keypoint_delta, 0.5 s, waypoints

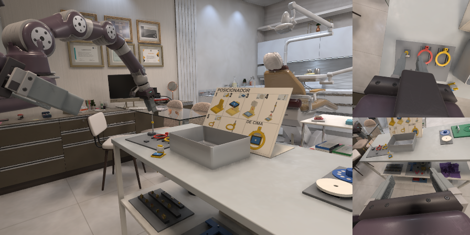R -199 28 359, 54 50 68, 77 4 -64, 94. L -143 158 1202, 25 94 25, 63 4 -77, 30. Base. Camera 320, -1 17 98, 100 4 0

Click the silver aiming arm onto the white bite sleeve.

R500500500 L495511519506496504501499499 B500500500
